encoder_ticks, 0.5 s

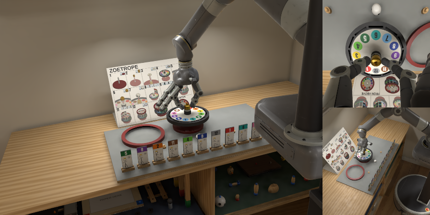R joints -16 51 9 83 -24 53 -79, 648 242 886, 1 0 -100, -8 100 0, 26, tips 0 -27 176, 30 125 157, 0 23 178, -30 124 157. Torso joints 811. Base. Camera -548 529 1414, 91 -13 -40, -17 -98 -7
1863,2633,2153,2996,1769,2655,1146,26,0,-27,176,30,125,157,0,23,178,-30,124,157,811,0,0,2048

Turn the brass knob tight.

1814,2630,2078,2996,1859,2651,1447,5,0,4,162,30,115,165,0,-21,154,-30,114,165,811,0,0,2048
